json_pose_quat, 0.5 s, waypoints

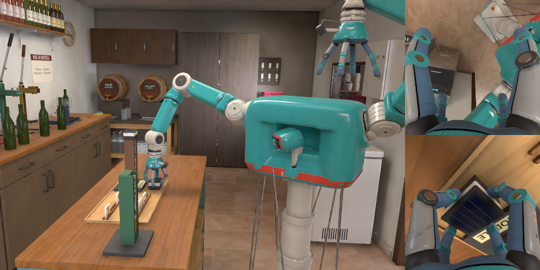R 180 -632 34, 0 0 -100, 52 -85 0, 45, tips 0 -30 123, 35 0 123, 0 29 123, -35 0 123. L 298 192 570, 0 0 -100, 0 -100 0, 126, tips 0 73 123, 73 0 123, 0 -73 123, -73 0 123. Base. Camera 1268 394 574, -80 -56 -20, -57 82 2
{"right": {"position": [0.180, -0.632, 0.034], "rotation": [0.002, -0.963, -0.269, 0.000], "gripper": 0.045, "thumb": [0.000, -0.030, 0.123], "index": [0.035, 0.000, 0.123], "middle": [0.000, 0.029, 0.123], "ring": [-0.035, 0.000, 0.123]}, "left": {"position": [0.298, 0.192, 0.570], "rotation": [0.000, 1.000, 0.000, -0.001], "gripper": 0.126, "thumb": [0.000, 0.073, 0.123], "index": [0.073, 0.000, 0.123], "middle": [0.000, -0.073, 0.123], "ring": [-0.073, 0.000, 0.123]}, "base": [0.000, 0.000, 0.000]}

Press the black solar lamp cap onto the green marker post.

{"right": {"position": [0.209, -0.613, 0.108], "gripper": 0.027, "thumb": [0.000, 0.006, 0.102], "index": [-0.013, 0.000, 0.093], "middle": [0.000, -0.015, 0.091], "ring": [0.013, 0.000, 0.092]}, "left": {"position": [0.298, 0.193, 0.570]}}
